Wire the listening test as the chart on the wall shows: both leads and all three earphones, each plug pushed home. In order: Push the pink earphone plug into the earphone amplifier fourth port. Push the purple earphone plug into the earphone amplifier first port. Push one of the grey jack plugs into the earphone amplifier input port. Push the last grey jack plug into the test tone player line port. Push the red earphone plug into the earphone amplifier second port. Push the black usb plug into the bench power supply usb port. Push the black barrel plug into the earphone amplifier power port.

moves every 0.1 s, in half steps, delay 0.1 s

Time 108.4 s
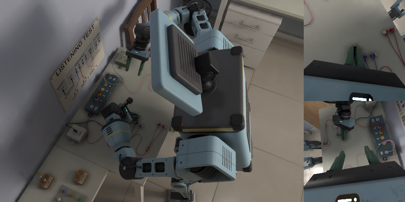C559 R481804469474579444409500541060e562763537 L486852429554579529547500412007e485803342

L500468500
L499440498501504509500
L496420498502510518500
L489414498503518531500
L480418498502524544500
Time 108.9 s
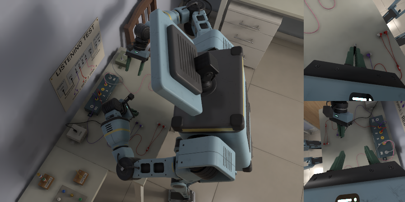C559 R481804469474578444409500541060e562763537 L485837429547584527543506410007e480797340

L464430499502526551500e462436503
L448446500504528554500e466436503
L436464500504530554500e473446498
L429476500504530554500
L427486501505528556500
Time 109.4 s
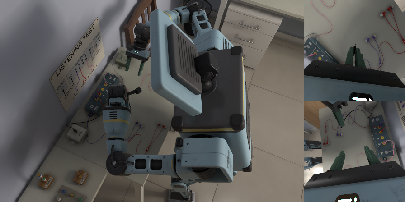C559 R481804469475579444409500541060e562764537 L472822429508597523510522403007e472782340

R500500500 L426490502506528558500
L426496507503530557500
L425500509503530557500
L423502513505528556500e495486482
L424508518506528555500e497492483
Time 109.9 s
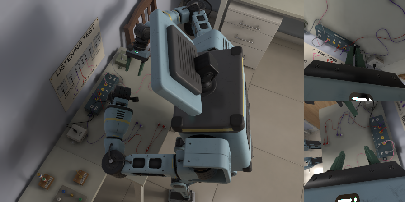C559 R481804469474579444409500541060e562764537 L452821430464588530471520407007e470776336

L423516525506528555500
L423526528504528552500
L423536532504524544500
L429550533503518534500e512528523
L449552525503508519500e512524526
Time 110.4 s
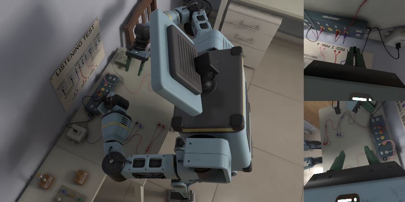C559 R481804469474579444409500541060e562764537 L431827438437563546443503418007e471781338

L472540515
L489526505500500500500
L497508502
hold
hold
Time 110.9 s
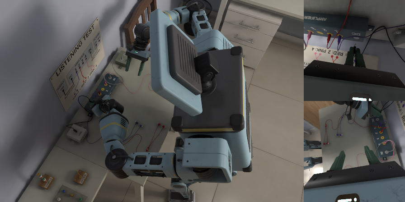C559 R481804469474579444409500541060e562764537 L425834441435559548440499420007e473783341

L502508499
L503514498
L505518497
L503518498
L502516499
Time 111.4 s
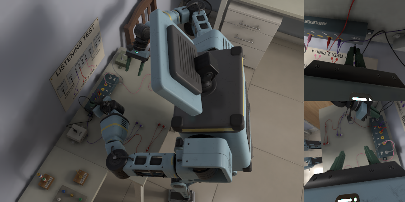C559 R481804469474579444409500541060e562764537 L426838440435559547441499419007e474785341

L500514500
hold
hold
hold
L500508500
L500512500
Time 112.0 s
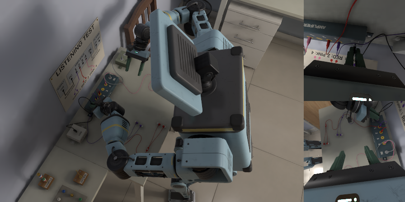C559 R481804469474579444409500541060e562764537 L426839440435559548441499420007e474786341

hold
hold
hold
L502514499
L502520499
L502526499
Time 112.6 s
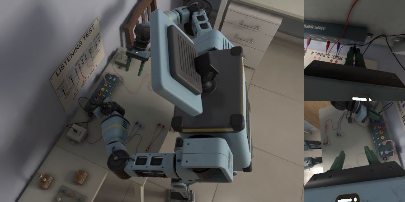C559 R481804469474579444409500541060e562764537 L426840440434558548441499420007e475788341

L502528499
L502522499
L502520499
L502512499
L502504499
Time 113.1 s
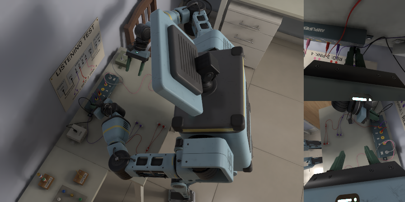C559 R481804469474579444409500541060e562764537 L426841440434557548441499419007e475788341

L502498499
L502494499e494488499
Le496490500
hold
hold
